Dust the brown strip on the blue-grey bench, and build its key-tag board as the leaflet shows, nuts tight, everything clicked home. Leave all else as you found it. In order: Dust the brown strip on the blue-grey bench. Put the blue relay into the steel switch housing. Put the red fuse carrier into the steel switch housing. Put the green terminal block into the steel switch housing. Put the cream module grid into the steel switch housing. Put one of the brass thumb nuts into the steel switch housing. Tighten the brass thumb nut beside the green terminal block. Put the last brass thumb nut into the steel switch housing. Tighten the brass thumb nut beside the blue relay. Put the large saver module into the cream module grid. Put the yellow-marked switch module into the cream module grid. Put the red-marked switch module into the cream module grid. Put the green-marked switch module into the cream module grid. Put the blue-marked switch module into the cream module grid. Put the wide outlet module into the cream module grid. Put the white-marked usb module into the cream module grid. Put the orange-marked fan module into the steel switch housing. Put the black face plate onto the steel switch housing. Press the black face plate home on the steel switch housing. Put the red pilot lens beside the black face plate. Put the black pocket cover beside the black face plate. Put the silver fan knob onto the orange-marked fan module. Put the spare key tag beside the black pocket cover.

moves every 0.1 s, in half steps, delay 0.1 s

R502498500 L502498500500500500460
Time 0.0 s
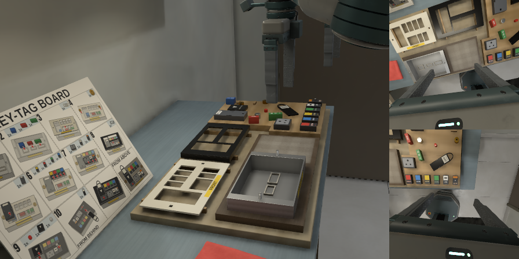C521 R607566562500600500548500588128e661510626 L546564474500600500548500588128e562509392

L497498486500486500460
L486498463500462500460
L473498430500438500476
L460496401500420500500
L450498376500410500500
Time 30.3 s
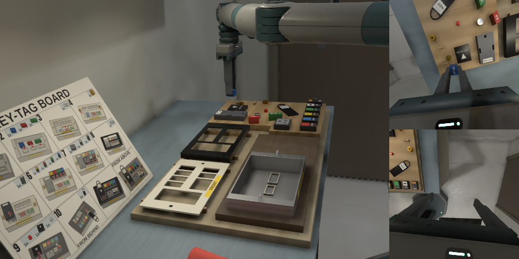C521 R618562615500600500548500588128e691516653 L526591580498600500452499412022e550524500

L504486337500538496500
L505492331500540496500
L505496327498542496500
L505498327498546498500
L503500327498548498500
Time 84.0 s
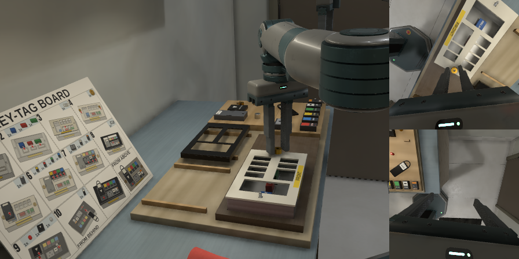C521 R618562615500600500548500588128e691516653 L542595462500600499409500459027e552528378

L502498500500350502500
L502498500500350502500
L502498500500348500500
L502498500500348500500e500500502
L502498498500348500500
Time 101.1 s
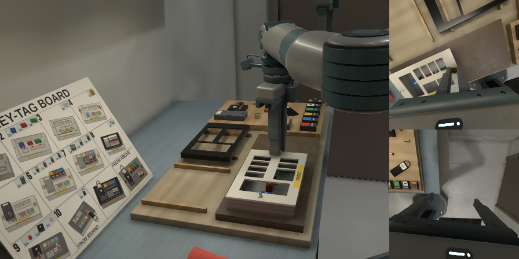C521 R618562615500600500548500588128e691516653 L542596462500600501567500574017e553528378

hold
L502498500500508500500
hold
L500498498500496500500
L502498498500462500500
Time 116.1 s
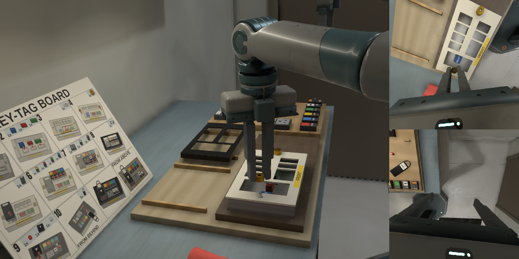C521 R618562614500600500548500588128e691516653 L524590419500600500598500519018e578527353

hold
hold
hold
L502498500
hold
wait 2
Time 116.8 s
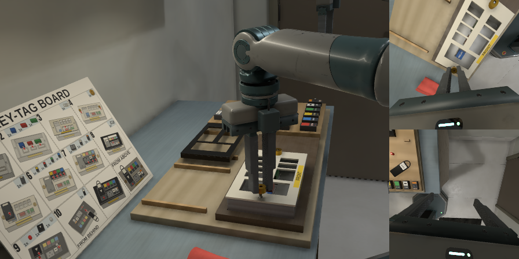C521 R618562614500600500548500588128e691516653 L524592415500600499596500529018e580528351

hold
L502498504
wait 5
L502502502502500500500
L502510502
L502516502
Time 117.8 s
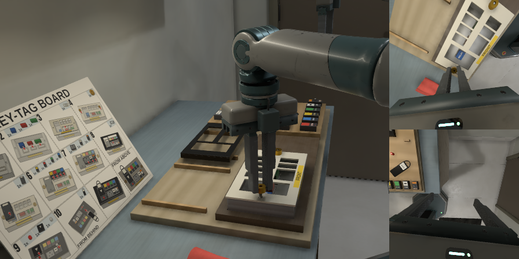C521 R618562614500600500548500588128e691516653 L524593415500600500596500529018e580528352

L504514500
hold
hold
hold
L504500500500546500500
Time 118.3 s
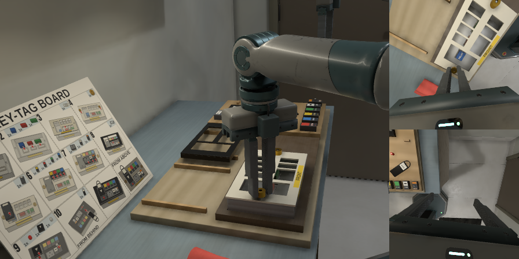C521 R618562614500600500548500588128e691516653 L524595415500600500596500529018e580528351

L504498500500592500500
L504498500500630500500
L502498502500644500500
L502498502500648500500
L502498502500650500500
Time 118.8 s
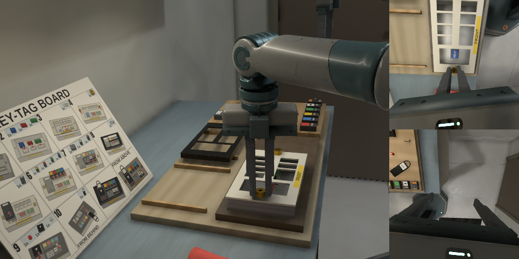C521 R618562614500600500548500588128e691516653 L524595415500600500596500472017e580528351

L502498502500650500500
L502498500500650500500
L502498500500650500500
L502498502500650500500
L502498502500650500500
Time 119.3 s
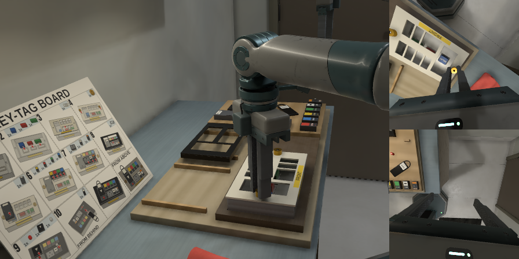C521 R618562614500600500548500588128e691516653 L524595415500600500524500403017e580528352

L502498502500648500500
L502498502500648500500
L502498502500650500500
L502498502500650500500
L502498502500650500500
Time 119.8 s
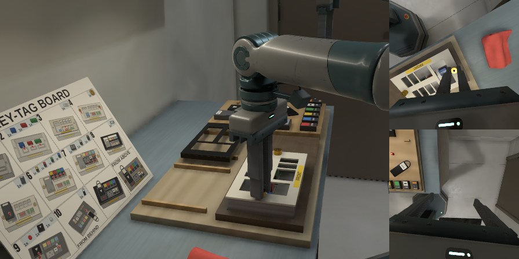C521 R618562614500600500548500588128e691516653 L524595415500600499428500430017e580528352

L502498502500650500500
L502498502500650500500
L502498502500650500500
L502498502500648500500
L502498502500648500500e496496502
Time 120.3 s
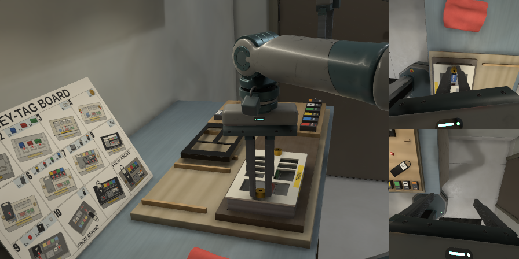C521 R618562614500600500548500588128e691516653 L524595415500600499404500527017e580528352

L504498502500650500500
L504498502500650500500
L504498502500650500500
L504498502500650498500
L504498502500650500500
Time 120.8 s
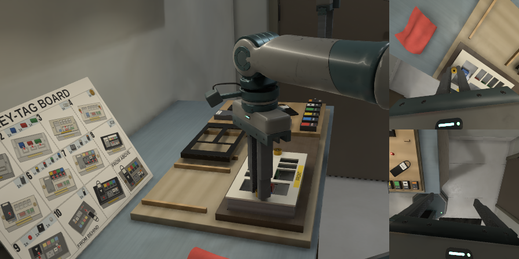C521 R618562614500600500548500588128e691516653 L524595415499600500475500597017e580528351

L504498502500648500500
L504498502500616500500
L504498502500570500510
hold
L502498502500510500500
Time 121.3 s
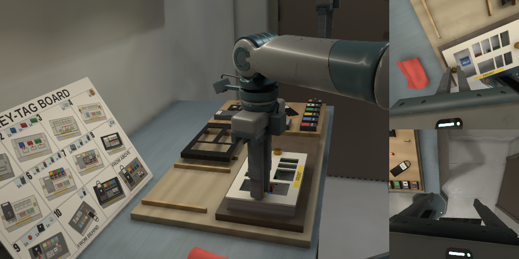C521 R618562614500600500548500588128e691516653 L524595415500600500560500580026e580528351

L502498500
L502498500500498500500
L502498500500466500500
L502498500500420500500
L502498500500380500500
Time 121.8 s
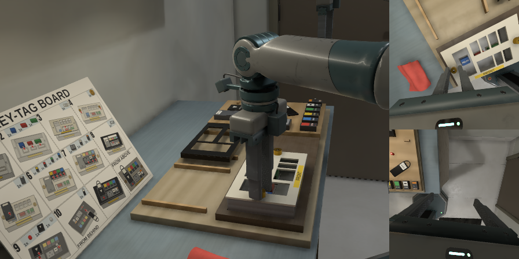C521 R618562614500600500548500588128e691516653 L524595416500600500561500579027e580528351

L502498500500358500500
L502498500500352500500
L502498500500350500500
L502498500500348500500
L502498500500348500500
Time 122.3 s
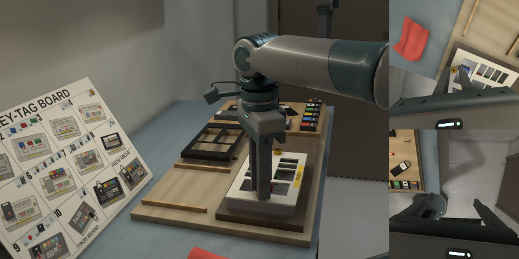C521 R618562614500600500548500588128e691516653 L524595416500600500474500596027e580528351

L502498500500348500500
L502498500500348500500
L502498500500350500500
L502498500500350500500
L502496500500350500500
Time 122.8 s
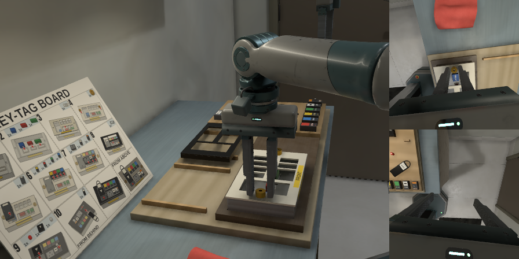C521 R618562614500600500548500588128e691516653 L524595415500600500403500524027e580528352

L502498500500348500500
L502498500500348502500
L502498502500348502500
L502498502500348502500
L502498500500348500500
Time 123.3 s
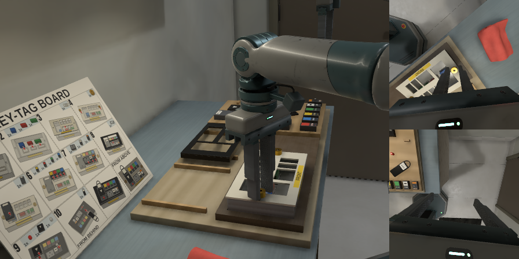C521 R618562614500600500548500588128e691516653 L524595415500600500431500428027e580528352

L504498500500350500500
L502498500500350500500
L502496500500350500500
L502498500500348500500
L502498500500348500500
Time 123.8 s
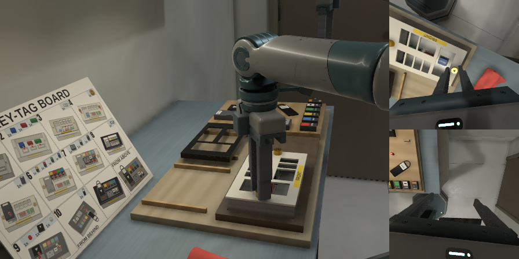C521 R618562614500600500548500588128e691516653 L524595415500600500529500404027e580528352

L502498500500348500500
L502498500500348500500
L502498500500374500500
L504498500500420500500
L502498500500462500472
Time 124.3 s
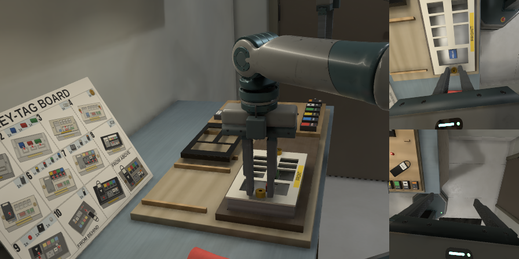C521 R618562614500600500548500588128e691516653 L524595415500600500597500476027e580528351

hold
hold
hold
hold
hold
L502498500500546500500
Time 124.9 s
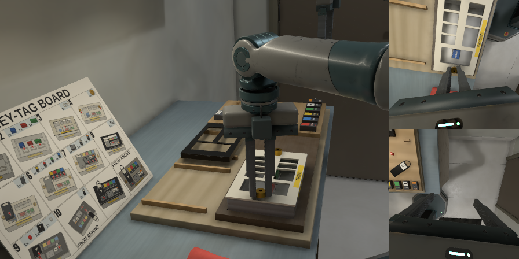C521 R618562614500600500548500588128e691516653 L524595415500600500600500493018e580528351

L502498500500594500500
L502498500500632500500
L502498500500644500500
L502498500500646500500
L502498500500648500500
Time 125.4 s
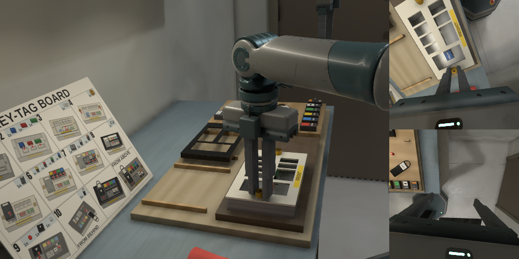C521 R618562614500600500548500588128e691516653 L524595415500600500572500431018e580528352

L502498500500648500500
L502498502500650500500
L502498502500650502500
L502498502500650502500
L502498502500648500500
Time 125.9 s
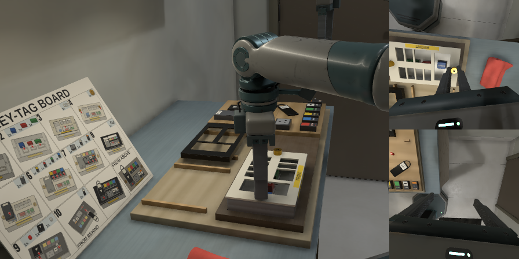C521 R618562614500600500548500588128e691516653 L524595415500600500477500403018e580528352

L502498502500648500500
L502498502500648500500
L502498502500650500500
L502498502500650500500
L502498502500650500500
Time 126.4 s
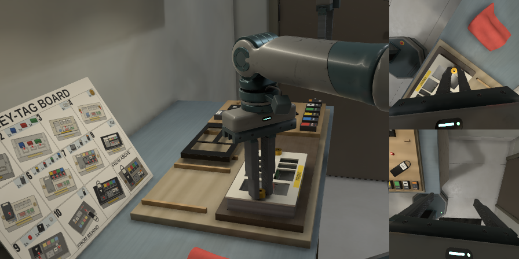C521 R618562614500600500548500588128e691516653 L524595415500600499405500470018e580528352

L502498504502648500500
L502498504502648500500
L504498504500648500500
L504498504500650500500
L504498504500650500500
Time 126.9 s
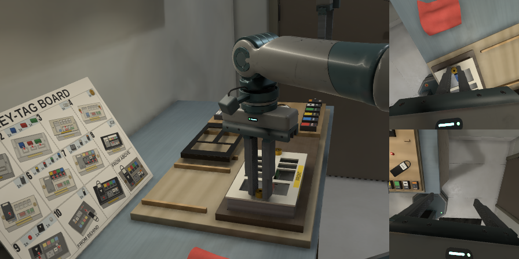C521 R618562614500600500548500588128e691516653 L523595415500600500426500567018e580528352

L504498504500650500500
L504498502500648500500
L504498502500648498500
L504498502500646498500
L504498502500612498500
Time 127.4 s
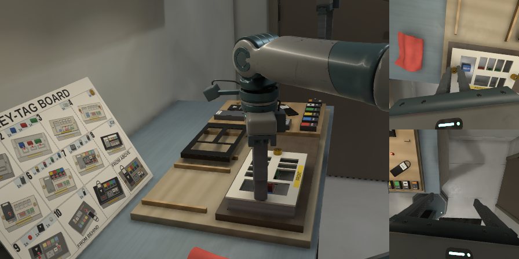C521 R618562614500600500548500588128e691516653 L523595415500600500520500598018e580528351

L504498502500568500510
L504498502500528500509
L504496502500504500500
L502496500500464500500
L502498500500416500500
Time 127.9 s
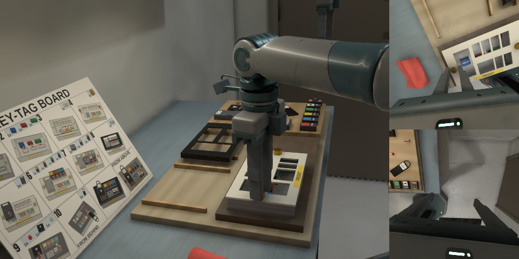C521 R618562614500600500548500588128e691516653 L524595416500600500556500583027e580528352

L502498500500376500500
L502498500500356500500
L502498500500350500500
L502498500500350500500
L502498500500350500500
